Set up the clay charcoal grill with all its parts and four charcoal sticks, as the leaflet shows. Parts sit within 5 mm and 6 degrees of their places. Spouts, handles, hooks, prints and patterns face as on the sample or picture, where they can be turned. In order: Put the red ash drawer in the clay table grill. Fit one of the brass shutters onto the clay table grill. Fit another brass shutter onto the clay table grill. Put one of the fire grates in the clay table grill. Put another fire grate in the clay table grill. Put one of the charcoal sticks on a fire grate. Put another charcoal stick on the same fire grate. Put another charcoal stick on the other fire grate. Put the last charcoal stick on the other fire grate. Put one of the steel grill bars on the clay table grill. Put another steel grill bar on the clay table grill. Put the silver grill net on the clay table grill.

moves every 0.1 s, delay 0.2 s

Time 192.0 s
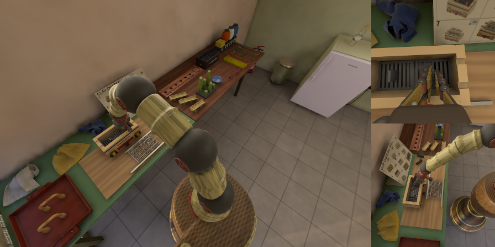C555 R391713392474593524566500575007e465573327

hold
hold
hold
hold
hold
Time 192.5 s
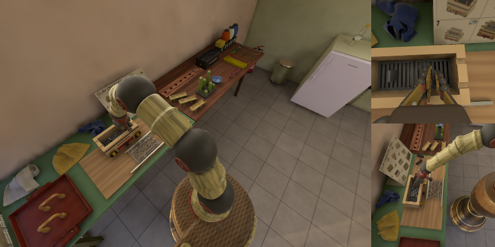C555 R391713392474593524566500575011e464573327

hold
hold
hold
hold
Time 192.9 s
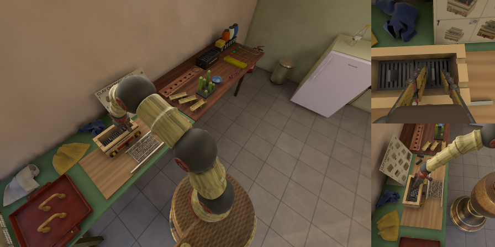C555 R391713392474593524566500575044e464573327

R502496500
R501493500
R501487500
R501481500
R502474501
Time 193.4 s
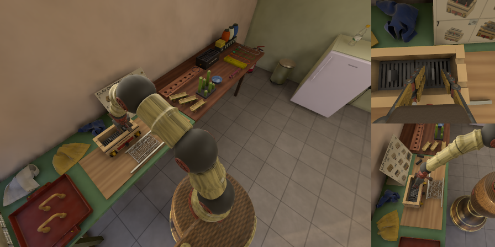C555 R391712392474593524566500575044e465573327

R503469503
R507470509499501500500
R513475517
R521483526499501499500
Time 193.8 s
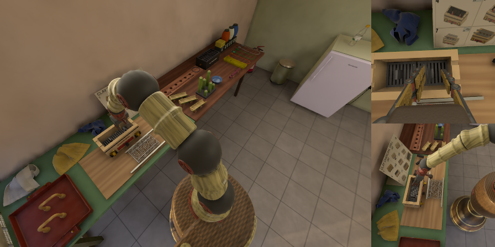C555 R391701393474593524566499575044e468568324

R528489535499502499500
R533494541499503499500
R536497544499503499500
R536499546499503499500
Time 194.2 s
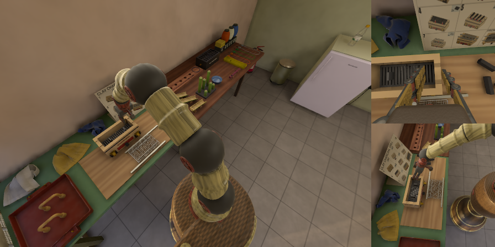C555 R400696405475594523568500573044e473565328

R536499546499503499500
R537498546500503499500
R537498546500503499500
R537500546500503499500
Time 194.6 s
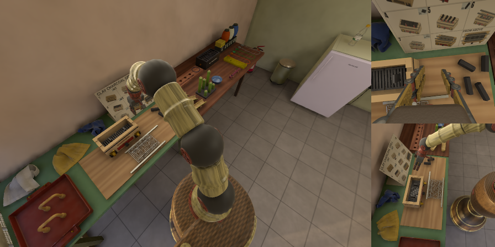C555 R415696423477595522571501571044e478568337

R536503545500503499500
R535508544500503499500
R534513542500503499500
R533518541500503499500
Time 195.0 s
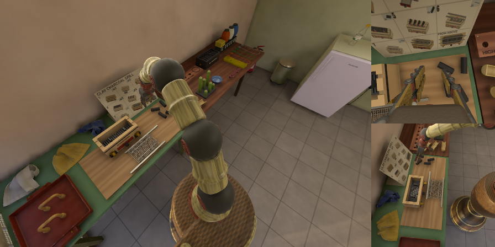C555 R429697442479595522574501568044e484573347

R532523539500503499500
R528523536500503499500
R524521530
R518515522501502499500
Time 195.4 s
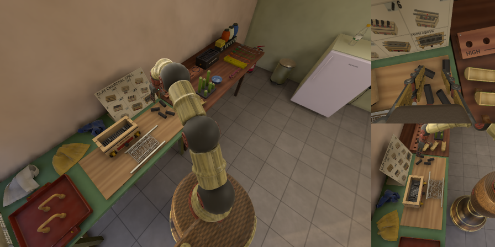C555 R443705459481596521576501565044e489584358

R512509513
R507503507
hold
hold
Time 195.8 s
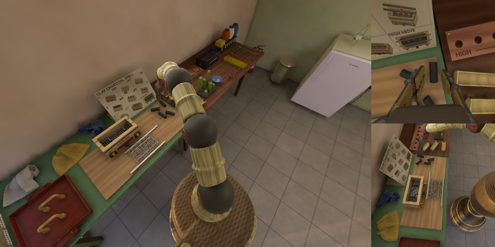C555 R450712467483596521578500563044e492594365

hold
hold
hold
R499498498
R499498497
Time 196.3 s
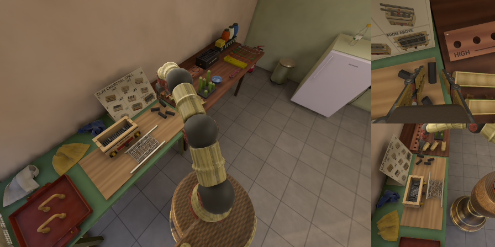C555 R450712468483596522578500563044e492595365

R499498497
hold
hold
hold
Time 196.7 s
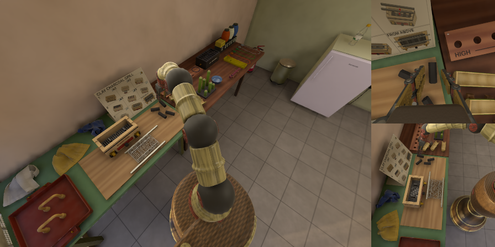C555 R450712467483596522578500563044e492594365

R500504498
R499511497
R499520497
R499525498500500501500
R500525498
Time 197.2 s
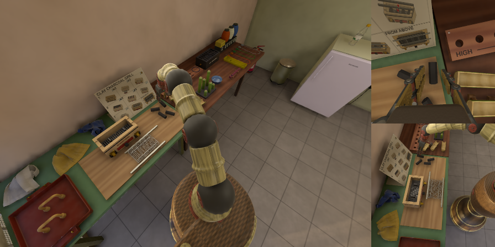C555 R449715467483596522578500563044e492596366

R500521497
R500512498
R500506498
hold
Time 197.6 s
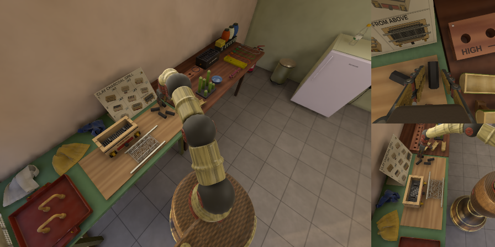C555 R449726467482596521578501563044e491602368

hold
hold
R500498498500500500480
hold
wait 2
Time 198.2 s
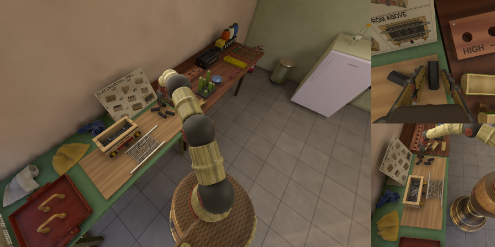C555 R449727467482596522578500563044e491604368

hold
hold
hold
hold
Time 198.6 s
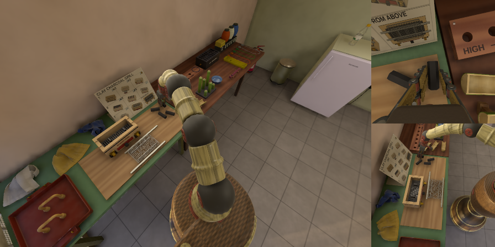C555 R449727467482596522578500563030e491604368

R500497499500500500493
R500494499500500500504
R500490499
R498483496
R496477493
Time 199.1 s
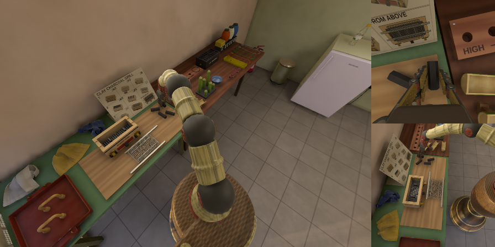C555 R449727467482596521578501563029e491603368

R490469486
R485465480499499501500
R479462472498498501500
R474463467497498502500
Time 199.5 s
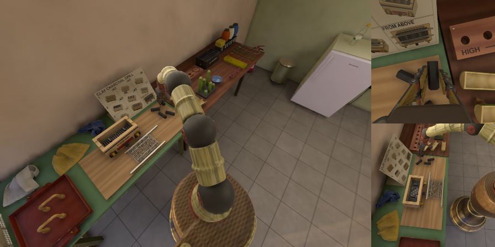C555 R447719464482596522578501563029e491597365

R471464463497498502500
R470465461497498502500
R469469460497497502500
R468474458496497503500
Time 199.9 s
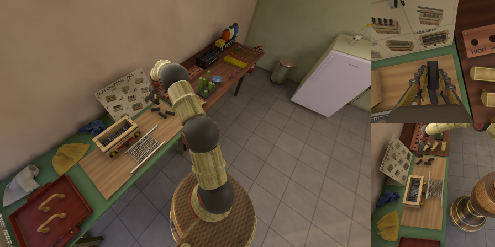C555 R437704452479596519576504565029e488583357

R466483456496498503500
R465488455496498503500
R464494453497497503500
R464496453497497503500
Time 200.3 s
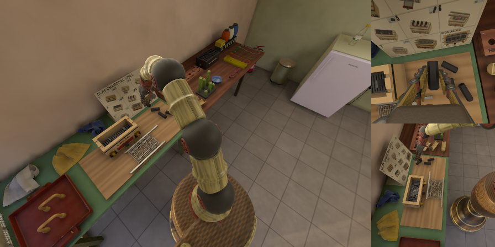C555 R424694436475596515574509567029e484573347

R464498452497497503500
R464498453496497503500
R464499453496497504500
R464498454497497504500
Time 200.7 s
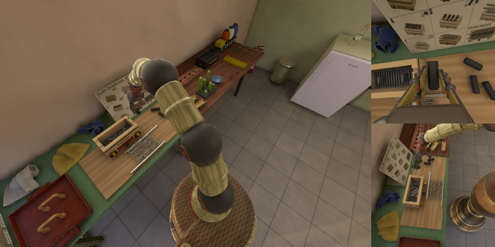C555 R409693418471595510571514569029e479569339

R464498453497497504500
R465498454497497503500
R468501457497498503500
R471503462497498503500
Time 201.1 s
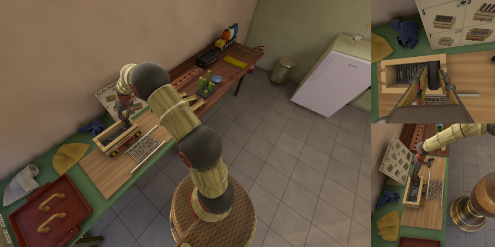C555 R394693399466594505567520571029e473567331

R478505470498498503500
R484506478498498503500
R492506488
R497505495
